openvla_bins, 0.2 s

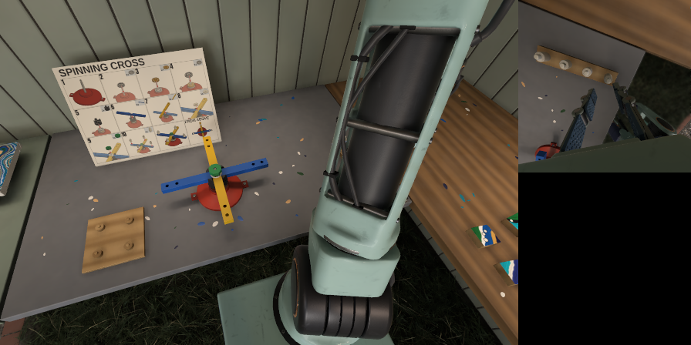R 322 -20 677, -1 60 80, 77 51 -38, 40. Base. Camera 648, 0 -59 -81

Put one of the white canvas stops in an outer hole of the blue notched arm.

137 134 136 128 125 124 73 128 128 128
